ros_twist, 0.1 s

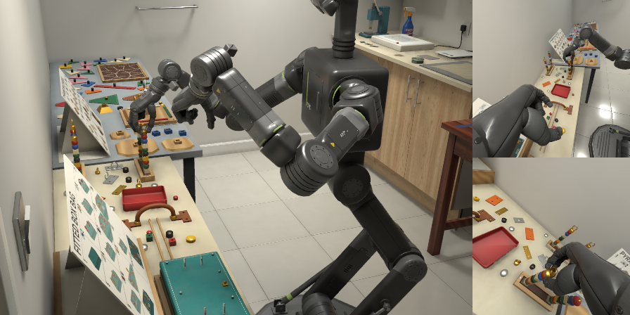R 588 -259 186, 0 0 -100, 96 28 0, 14, tips 15 32 124, 24 61 125, 6 62 125, -10 40 61, -21 40 55. L 430 203 375, -27 -28 -92, -76 65 2, 29, tips 15 -16 124, 15 -78 125, 6 -44 74, -10 -41 66, -22 -39 59. Base. Camera 525 1438 826, -14 -90 -41, -99 15 1

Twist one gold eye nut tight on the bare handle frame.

right_twist: {linear: {x: -0.004, y: 0.000, z: 0.001}, angular: {x: 0.00, y: -0.01, z: -1.82}}
right_gripper: {position: 0.000}
right_thumb: {thumb_x: 0.000, thumb_y: 0.000, thumb_z: 0.000}
right_index: {index_x: 0.003, index_y: -0.011, index_z: -0.008}
right_middle: {middle_x: 0.000, middle_y: 0.000, middle_z: 0.000}
right_ring: {ring_x: 0.000, ring_y: 0.004, ring_z: -0.015}
right_little: {little_x: 0.000, little_y: 0.000, little_z: 0.000}
left_twist: {linear: {x: 0.000, y: 0.000, z: 0.000}, angular: {x: 0.00, y: 0.00, z: 0.00}}
left_gripper: {position: 0.030}
left_thumb: {thumb_x: 0.000, thumb_y: 0.000, thumb_z: 0.000}
left_index: {index_x: 0.000, index_y: 0.000, index_z: 0.000}
left_middle: {middle_x: 0.000, middle_y: 0.000, middle_z: 0.000}
left_ring: {ring_x: 0.000, ring_y: 0.000, ring_z: 0.000}
left_little: {little_x: 0.000, little_y: 0.000, little_z: 0.000}
cmd_vel: {linear: {x: 0.000, y: 0.000}, angular: {z: 0.00}}
